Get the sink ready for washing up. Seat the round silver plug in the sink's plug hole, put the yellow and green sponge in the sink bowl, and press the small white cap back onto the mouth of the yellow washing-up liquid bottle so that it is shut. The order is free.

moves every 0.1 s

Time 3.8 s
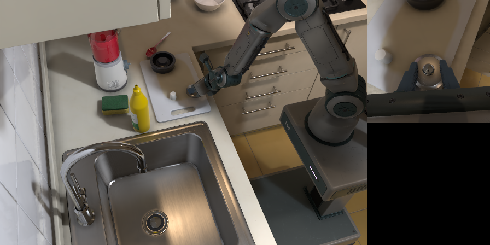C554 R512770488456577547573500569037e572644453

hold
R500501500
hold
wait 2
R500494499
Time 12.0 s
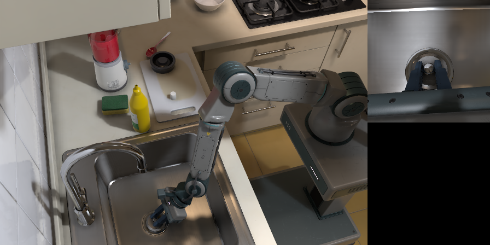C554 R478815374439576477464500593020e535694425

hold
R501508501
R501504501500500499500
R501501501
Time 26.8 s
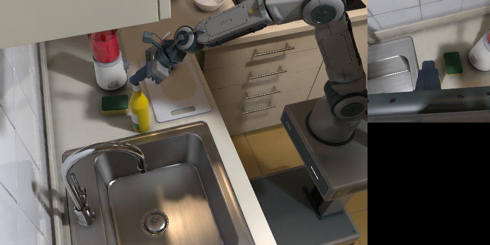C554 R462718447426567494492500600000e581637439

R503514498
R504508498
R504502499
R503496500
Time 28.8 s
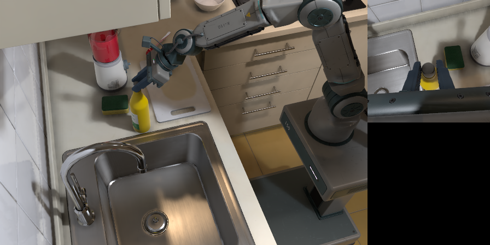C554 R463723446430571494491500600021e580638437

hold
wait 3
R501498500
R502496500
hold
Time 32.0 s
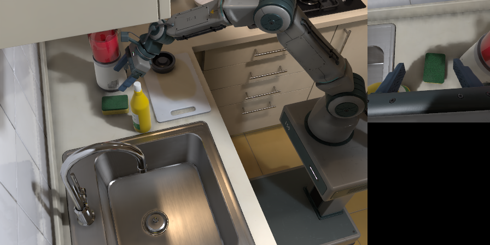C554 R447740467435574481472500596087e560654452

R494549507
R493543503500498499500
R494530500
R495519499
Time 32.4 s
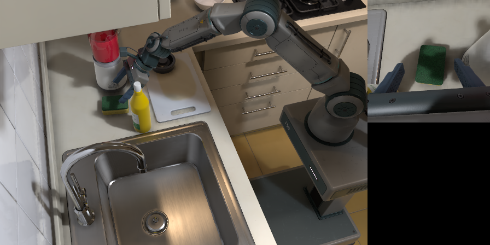C554 R444756468437575479470501595087e552663458

R497508500
hold
hold
hold
R499504499
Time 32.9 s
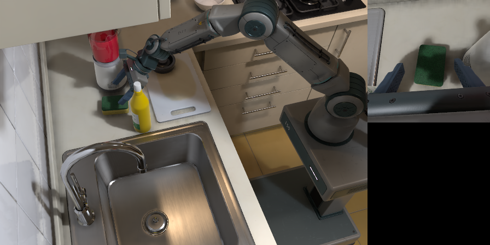C554 R444757468436574480470500595087e551665458

R496509499500500500503
R493519499
R490525499
R489529498e488522509
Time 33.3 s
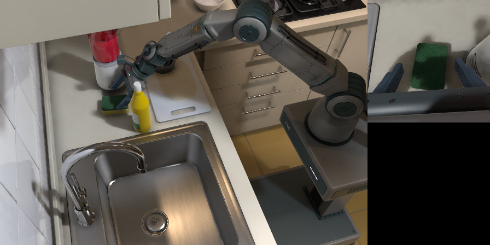C554 R441765468437575479470500595090e548670459

R490527497500500501497e490520508
R493520498e492516506
R496513499e495510502
R498506500e497505501
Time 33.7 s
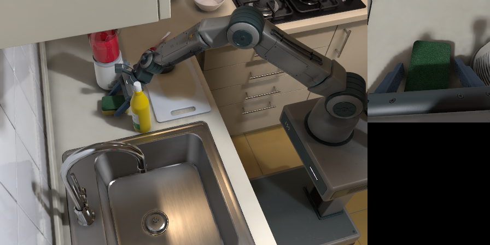C554 R438772467436574479470500595087e545676462

Re499502501
hold
R500500500500500500460
hold
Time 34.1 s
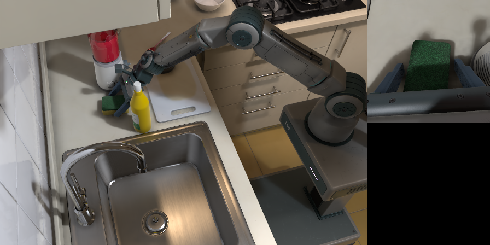C554 R438773467436574480470500595073e544677462

hold
hold
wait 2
R503495503500500500497
R508489507
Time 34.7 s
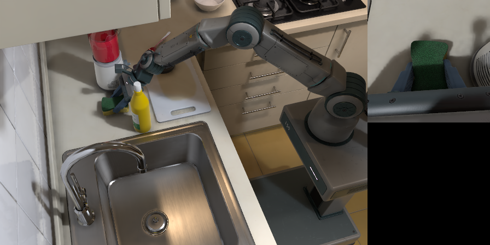C554 R438772467436574479470500595049e545677462

R518478513500501500500
R528470516
R539467515500503500500
R548470512500505500500
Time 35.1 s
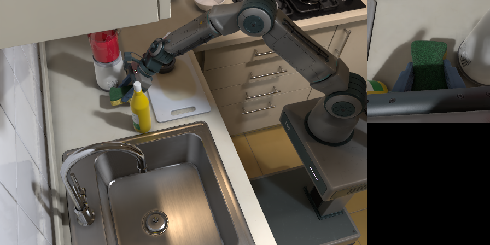C554 R448762472435574481472500596049e553665465

R554473508500506499500
R556475506500506499500e546460507
R556477501500505500500e547463504
R555479494500503500500e546466499
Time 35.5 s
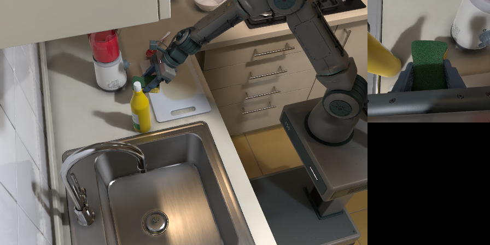C554 R470752475434574486480500598049e572648467

R550482479500500499500e541470490
R542486463500497499500e534476484
R529493450500493500500
R518498442500490500500
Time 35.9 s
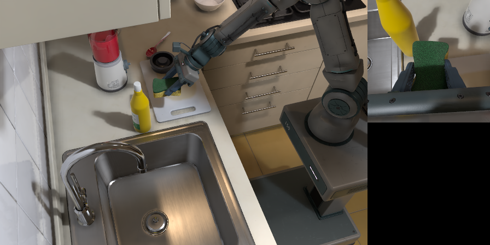C554 R487745462435574484477500597049e586638462

R509503437500488500500
R505506436500488499500
R501512437500489499500
R497517440500491500500
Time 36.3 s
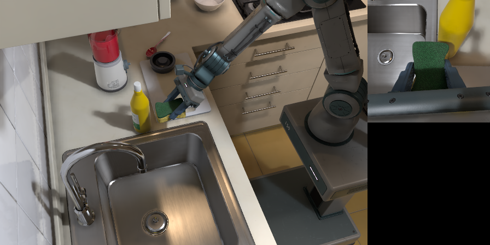C554 R490747437438574475461500592049e584638456

R492525444499493500500
R488530448499495500500
R484538455500497500500
R481542461e460527453
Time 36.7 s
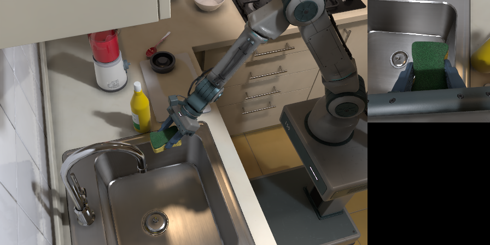C554 R485759417441574469454500589049e570644444

R477546467500501500500e461533448
R475548471500503500500e464538447
R475549474500503500500e468543448
R475549475500503501500
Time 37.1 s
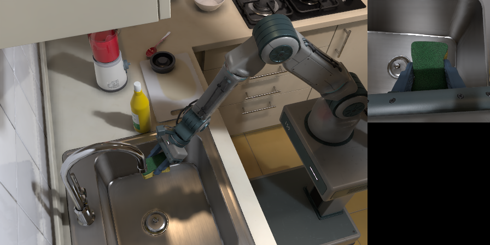C554 R476778404440575471456500590049e556659424

R476549477500504501500
R477549479500504500500
R482548486499503500500
R487546494499502500500e484544478
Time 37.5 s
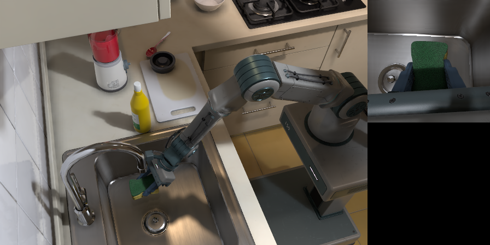C554 R467798396439574473460500592049e546677411

R494541503
R498535506
R500527508
R500520507
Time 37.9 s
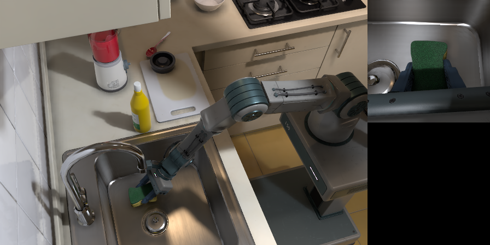C554 R465813398439574474461500592049e541691406

R500510504
hold
hold
hold
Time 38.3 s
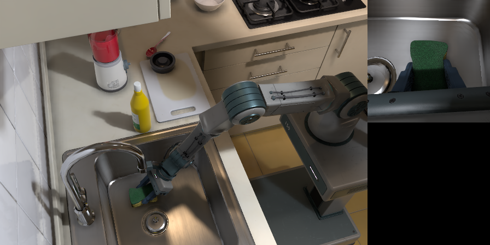C554 R465815398438574473461500592049e541693406

R501501501500500500536
hold
hold
hold
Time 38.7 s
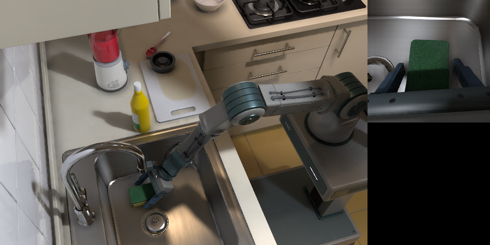C554 R465815399438574473461500592085e540693406

R501496500
R502491501
R504481502
R507469504
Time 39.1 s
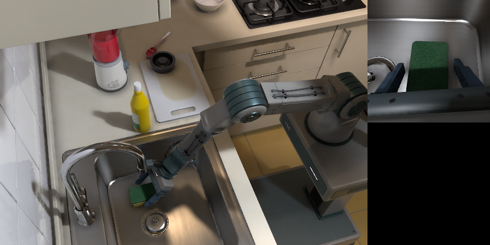C554 R466812399438574473461500592085e542690406

R512458505
R516451507e520453511
R520449508e524451513
R523449510e527451514
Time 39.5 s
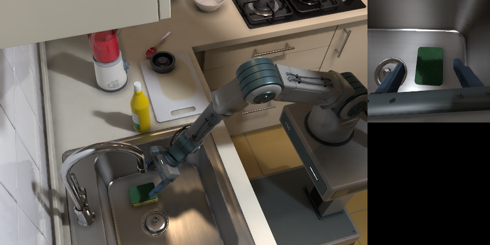C554 R472794401438574473461500592085e549673410

R525450511e530453514
R526451511500500501500e533455516
R525455511
R523458511
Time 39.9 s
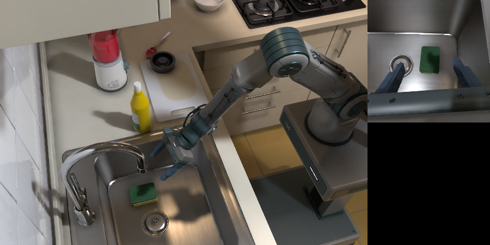C554 R482774406437573473461500592085e562655416

R518466509
R513477506
R507488503
R502495500500500500500
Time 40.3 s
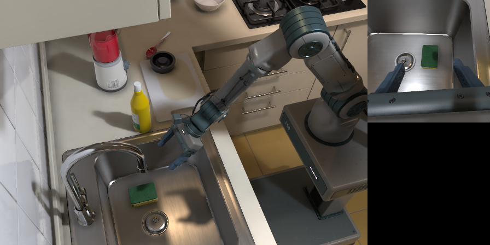C554 R488764408437573473461500592085e571646420

R500499500
hold
hold
hold
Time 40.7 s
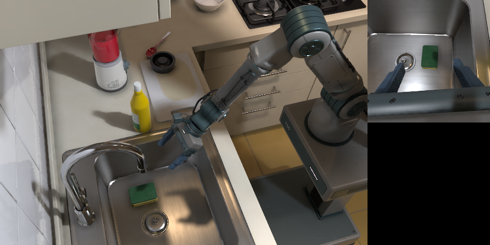C554 R488763408437573473461500592085e571646420

hold
hold
hold
hold
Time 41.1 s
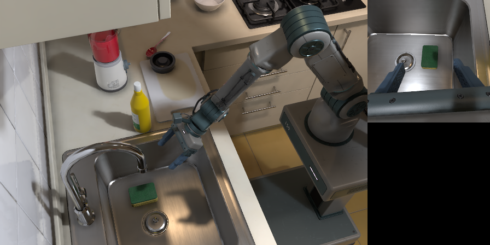C554 R488763408437573473461500592085e571646420

done
